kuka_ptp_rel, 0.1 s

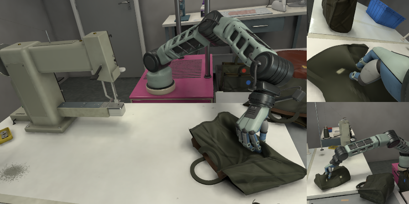R joints 122 -59 126 56 13 55 76, 1018 363 825, 16 16 -97, 71 -71 0, 0, tips 15 28 104, 17 40 105, 3 40 105, -11 41 103, -24 43 92. Camera 1504 239 1265, -83 -25 -50, -21 97 -13

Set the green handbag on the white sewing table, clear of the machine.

GRIP(33.9)
SET_thumb({thumb_x -0.7, thumb_y -10.2, thumb_z 1.4})
SET_index({index_x 0.1, index_y 8.1, index_z -0.4})
SET_middle({middle_x 0.2, middle_y 7.5, middle_z -0.6})
SET_ring({ring_x 0.1, ring_y 6.1, ring_z -0.6})
SET_little({little_x 1.2, little_y 5.9, little_z -1.0})
